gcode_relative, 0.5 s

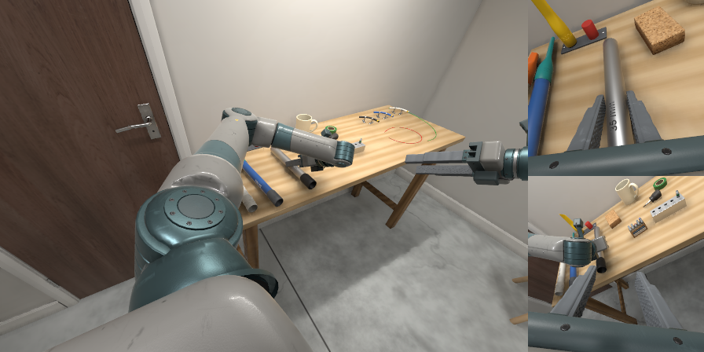R 680 309 1036, -20 83 -52, 75 -21 -63, 62. L 520 669 851, -17 77 -61, 97 3 -23, 35. Camera 94 79 1394, 34 68 -65, 90 -44 0

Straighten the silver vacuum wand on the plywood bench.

T1 G91 G1 X0.4 Y0.0 Z-0.2
T2 G91 G1 X2.6 Y0.5 Z0.6 A-0.3 B4.3 C-0.3 S28.6
